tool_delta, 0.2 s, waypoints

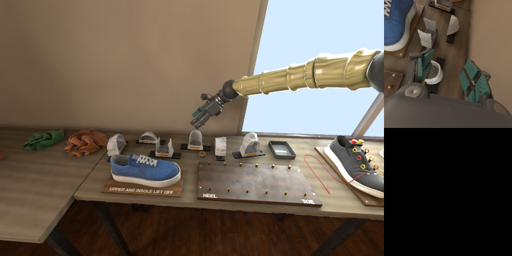R 22 416 712, -68 73 8, 11 0 99, 72. Camera 565, 0 55 84, 100 0 0

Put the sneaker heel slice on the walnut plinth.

R482487498499500501500
